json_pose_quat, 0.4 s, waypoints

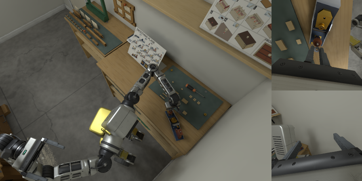R -39 -273 683, 97 6 -24, 8 -99 7, 110. L 330 339 99, 0 0 -100, -80 -60 0, 19. Base. Camera 314 -164 1321, -23 41 -88, 93 37 -7
{"right": {"position": [-0.039, -0.273, 0.683], "rotation": [0.004, 0.787, 0.052, 0.615], "gripper": 0.110}, "left": {"position": [0.330, 0.339, 0.099], "rotation": [0.001, -0.895, 0.445, 0.003], "gripper": 0.019}, "base": [0.000, 0.000, 0.000]}

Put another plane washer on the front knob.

{"right": {"position": [-0.039, -0.272, 0.682], "rotation": [0.004, 0.790, 0.050, 0.610]}, "left": {"position": [0.336, 0.330, 0.097], "rotation": [0.000, -0.894, 0.449, 0.004], "gripper": 0.015}}
